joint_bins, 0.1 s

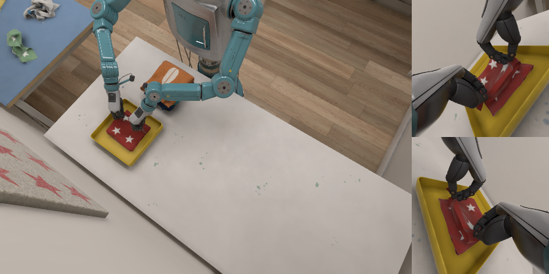R joints 71 25 -78 77 48 -46 28, 618 -75 62, 8 4 -100, 86 51 9, 0, tips 16 43 123, 22 56 125, 5 53 124. L joints 56 13 -57 79 20 -65 40, 608 37 61, 9 -2 -100, -96 25 -9, 0, tips 16 -42 123, 21 -56 125, 5 -54 124. Torso joints 307. Base. Camera 793 607 1196, -26 -24 -94, -58 81 -5

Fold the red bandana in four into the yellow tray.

131 124 128 122 138 120 123 0 128 128 128 128 128 128 128 128 128 132 125 129 122 136 123 122 0 128 128 128 128 128 128 128 128 128 128 128 128 128
